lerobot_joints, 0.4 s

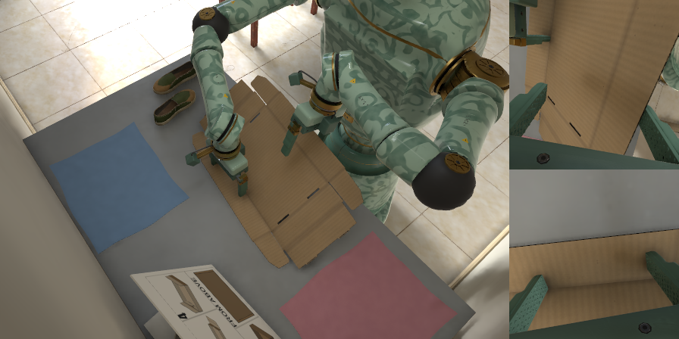R joints 94 14 -92 81 -130 102 -145, 548 -33 15, 0 0 -100, 2 -100 0, 110. L joints 117 27 -92 133 120 -106 46, 397 69 152, 26 -2 -96, -96 8 -26, 100. Torso joints 211. Base. Camera 830 430 926, -33 -41 -85, -80 60 2
{"right_j1.pos": 94.3, "right_j2.pos": 13.6, "right_j3.pos": -91.6, "right_j4.pos": 80.7, "right_j5.pos": -130.5, "right_j6.pos": 102.1, "right_j7.pos": -145.3, "right_grip.pos": 100, "left_j1.pos": 117.4, "left_j2.pos": 27.0, "left_j3.pos": -92.3, "left_j4.pos": 133.2, "left_j5.pos": 120.0, "left_j6.pos": -106.4, "left_j7.pos": 45.7, "left_grip.pos": 91, "t1.pos": 210.9, "forward.pos": 0.0, "left.pos": 0.0, "turn_left.pos": 0.0}

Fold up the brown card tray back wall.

{"right_j1.pos": 94.8, "right_j2.pos": 13.3, "right_j3.pos": -92.4, "right_j4.pos": 80.5, "right_j5.pos": -130.2, "right_j6.pos": 102.9, "right_j7.pos": -146.2, "right_grip.pos": 100, "left_j1.pos": 114.1, "left_j2.pos": 26.1, "left_j3.pos": -94.1, "left_j4.pos": 136.5, "left_j5.pos": 115.8, "left_j6.pos": -106.7, "left_j7.pos": 50.2, "left_grip.pos": 91, "t1.pos": 211.0, "forward.pos": 0.2, "left.pos": 0.0, "turn_left.pos": 0.0}
